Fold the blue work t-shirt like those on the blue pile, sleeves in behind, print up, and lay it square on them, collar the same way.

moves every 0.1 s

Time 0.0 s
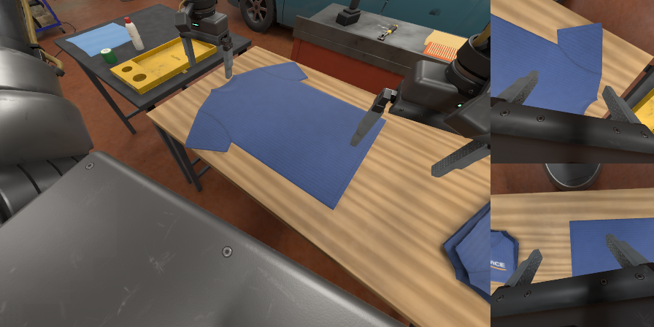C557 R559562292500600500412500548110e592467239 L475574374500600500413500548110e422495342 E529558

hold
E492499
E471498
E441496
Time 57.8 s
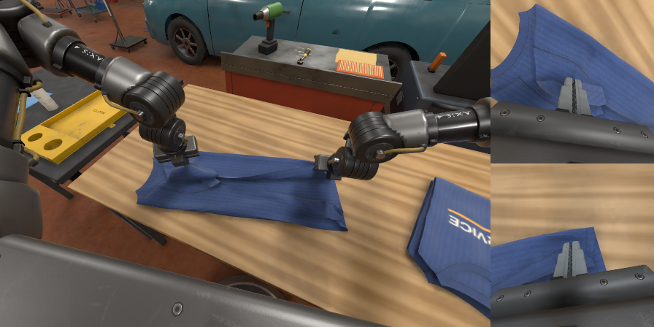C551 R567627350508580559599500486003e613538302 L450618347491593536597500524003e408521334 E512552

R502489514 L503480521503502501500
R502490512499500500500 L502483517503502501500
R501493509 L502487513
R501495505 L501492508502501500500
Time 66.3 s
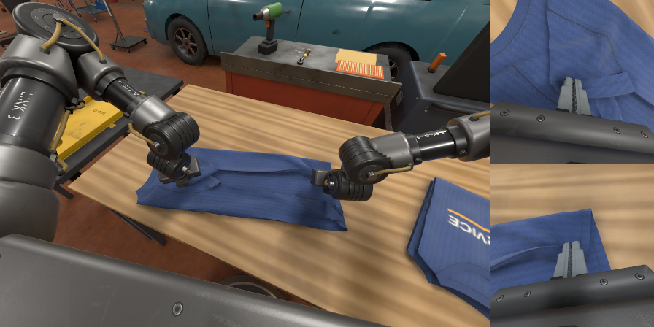C551 R567636344509574566599500486003e611546305 L449633340488591539596500529003e419533340 E512552

R500500500
hold
R500500500500500500510 L500500499500500500510
R500500500500500500505 L500500499500500500506
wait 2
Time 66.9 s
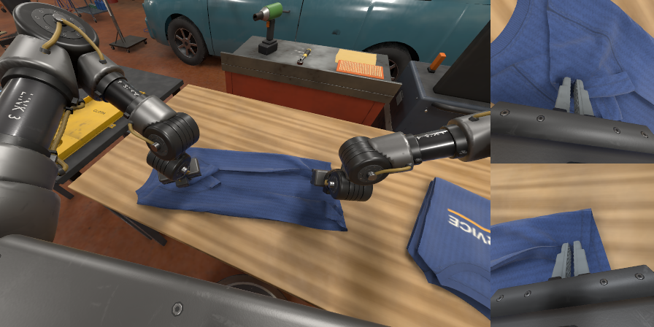C551 R567636344509574566599500486007e611546304 L449633339488591539596500529008e419533340 E512552

L500500500500500500497
hold
R500500500500500500508 L500500500500500500511
hold
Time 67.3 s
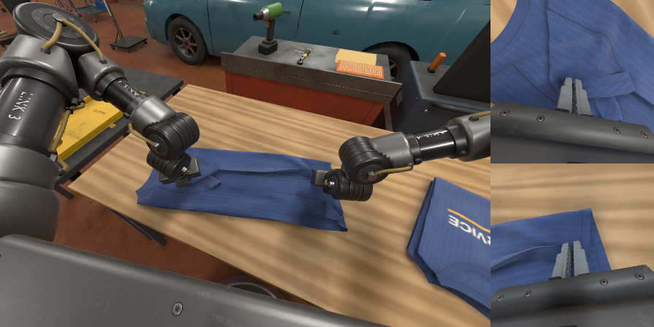C551 R567636344509574566599500486007e611546305 L449633339488591539596500529004e419533340 E512552

hold
hold
R500500500500500500508 L500500500500500500508
hold
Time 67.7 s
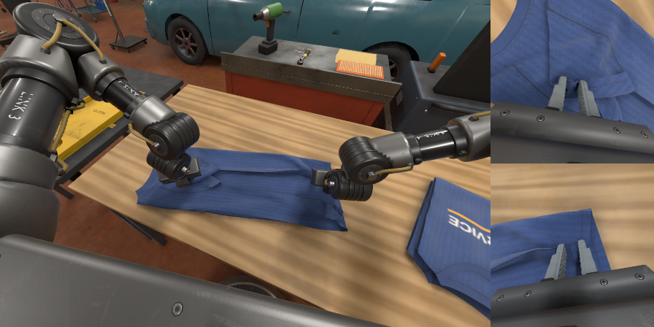C551 R567636344509574566599500486023e611546304 L449633339488591539596500529023e419533340 E512552

R500500500500500500507 L500499500500500500507
hold
R500499499
R499498498499500500500 L500499499499501500500
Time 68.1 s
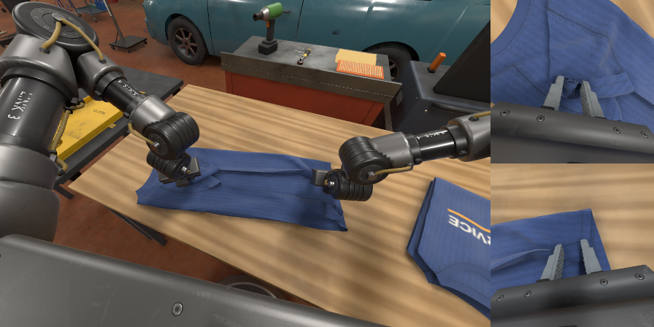C551 R567636344509574566599500486030e611545304 L449633339488591539596500529030e419533340 E512552

R499497496498500500500 L500497498497502499503
R498496493498500500500 L499494497497503499500
R498494491498500500504 L499492497497503499500
R498492490497500500500 L499490496497503499500
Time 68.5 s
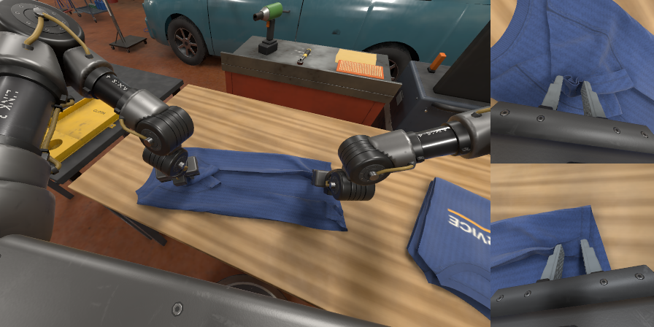C551 R566634342509576564599500486030e610543305 L449631338491593535597500525033e414531338 E512552

R499491490497500500505 L500489495496503499500
R500490493498500500500 L500488495496503499500
R500490495497500501500 L500488496496503499504
R502487499494500501500 L501487497496504499500
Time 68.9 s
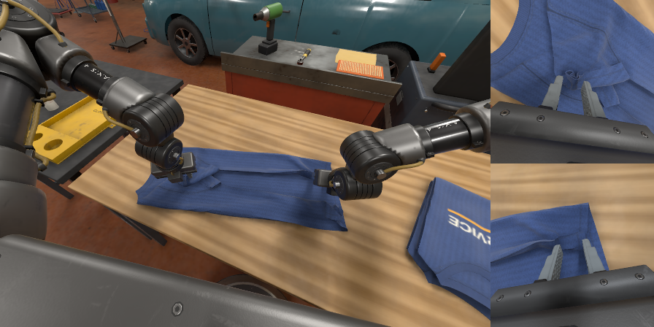C551 R566630339508579561599500486035e609538305 L449626336493595530598500521033e408526335 E512552

R503485501491500501504 L503485497495505499506e488485491
R504482504489500501500 L504482496494506500500
R505480506489500502500 L506480496493506500500
R505478507489500502500 L507479496493505499500
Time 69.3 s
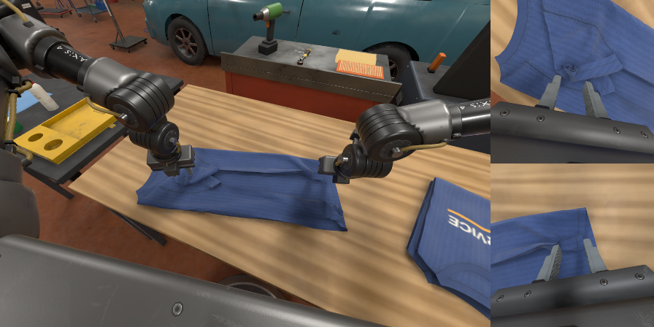C551 R567622340507587549599500486039e614530300 L450619335496597523599501513039e403520332 E512552

R505477508489500501504 L508479497494505499504
R505478508489500501500 L508480497494506499500
R505480507489500502500 L507482497494506499500
R505484506490500502500 L505486497494505500500
